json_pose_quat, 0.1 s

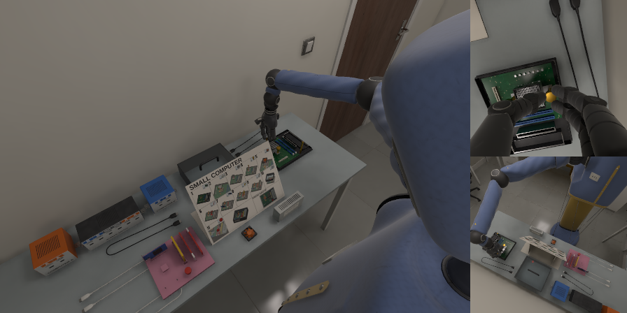R 815 -597 79, 0 -1 -100, 93 -36 0, 8, tips 0 -16 176, 15 14 178, -15 15 178. Base. Camera 135 196 1065, 52 -42 -74, -65 -76 -3
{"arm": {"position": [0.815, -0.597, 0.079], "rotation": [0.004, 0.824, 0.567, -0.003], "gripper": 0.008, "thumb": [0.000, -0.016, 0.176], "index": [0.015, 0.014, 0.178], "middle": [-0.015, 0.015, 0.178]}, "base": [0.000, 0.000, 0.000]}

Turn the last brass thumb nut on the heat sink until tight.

{"arm": {"position": [0.816, -0.596, 0.078], "rotation": [0.002, 0.924, 0.382, -0.001], "gripper": 0.000, "thumb": [0.000, -0.009, 0.173], "index": [0.015, 0.008, 0.175], "middle": [-0.015, 0.011, 0.175]}}
